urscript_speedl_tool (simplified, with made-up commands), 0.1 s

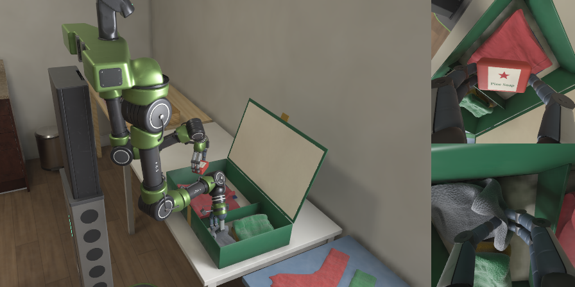R 55 1134 1306, -7 100 -1, -46 -2 89, 3, tips 0 -10 144, 12 10 146, -12 10 146. L -32 952 1562, 0 100 0, 33 0 94, 83, tips 0 51 146, 12 -49 147, -12 -49 146. Base. Camera 1185, 2 47 88, 100 -5 0

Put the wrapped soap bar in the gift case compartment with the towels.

right: speedl(in_tool([-0.001, 0.014, 0.000, -0.40, -0.02, 0.01]), a=5)
right: rq_move(215)
right: set_thumb([0.000, -0.072, 0.019])
right: set_index([0.000, 0.059, 0.015])
right: set_middle([0.000, 0.060, 0.014])
left: speedl(in_tool([0.000, 0.000, 0.000, 0.00, 0.00, 0.00]), a=5)
left: rq_move(118)
left: set_thumb([0.000, 0.000, 0.000])
left: set_index([0.000, 0.000, 0.000])
left: set_middle([0.000, 0.000, 0.000])
set_base([0.000, 0.000, 0.00])
